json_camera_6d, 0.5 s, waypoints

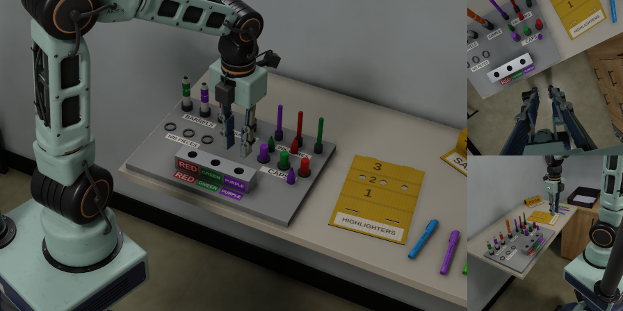R 8 -26 1550, 0 74 67, 79 41 -45, 31. Base. Camera 1270, 0 -74 -67
{"arm": {"position": [0.008, -0.026, 1.550], "rotation": [0.610, -0.528, 0.591, 0.793, 0.410, -0.452], "gripper": 0.031}, "base": [0.000, 0.000, 0.000]}

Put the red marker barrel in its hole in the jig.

{"arm": {"position": [-0.011, -0.132, 1.717], "rotation": [0.508, -0.584, 0.633, 0.861, 0.345, -0.373], "gripper": 0.031}, "base": [0.000, 0.000, 0.000]}
